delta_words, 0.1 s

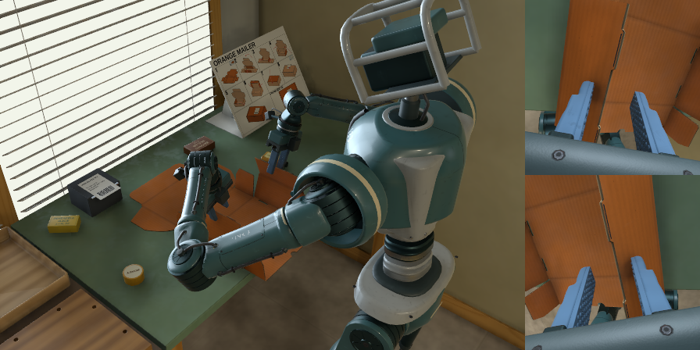R 38 1004 1388, -27 94 -19, 58 32 75, 38. L -118 1005 1197, 13 95 30, 58 -32 75, 39. Base. Camera 1165, 0 60 80, 100 0 0

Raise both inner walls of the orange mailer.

R left 24 down 8 near 30 tipnear 7 tipleft 5 close 1 L right 23 down 9 away 29 tipaway 6 tipright 5 close 3 B500500500
